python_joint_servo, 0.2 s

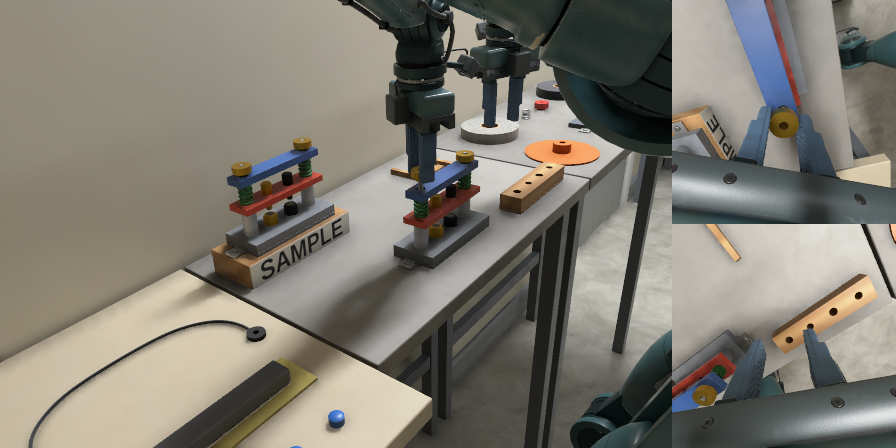R joints 113 48 -119 120 -82 73 91, 386 -190 151, 0 0 -100, -39 -92 0, 39. L joints 115 24 -120 115 -76 64 141, 377 71 144, 0 -1 -100, -86 51 0, 27. Torso joints 442. Base. Camera -59 717 456, 61 -65 -45, -75 -66 -7
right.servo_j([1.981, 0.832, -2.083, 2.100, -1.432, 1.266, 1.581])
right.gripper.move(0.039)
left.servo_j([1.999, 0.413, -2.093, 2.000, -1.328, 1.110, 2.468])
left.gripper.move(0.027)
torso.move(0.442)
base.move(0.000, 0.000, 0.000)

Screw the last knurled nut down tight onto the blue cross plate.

left.servo_j([1.987, 0.407, -2.101, 1.998, -1.341, 1.100, 2.474])
left.gripper.move(0.000)
